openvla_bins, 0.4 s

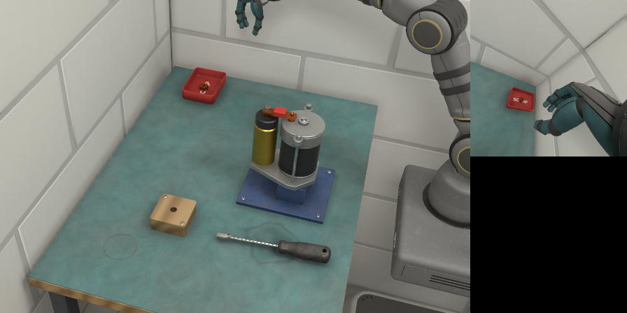R 33 -302 1351, -5 75 67, -66 -53 54, 28, tips 13 19 105, 17 59 106, 4 59 105. Base. Camera 901, 4 -75 -66

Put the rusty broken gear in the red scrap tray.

129 129 128 127 129 127 88 128 128 128 128 128 128 128 128 128 128 128 128
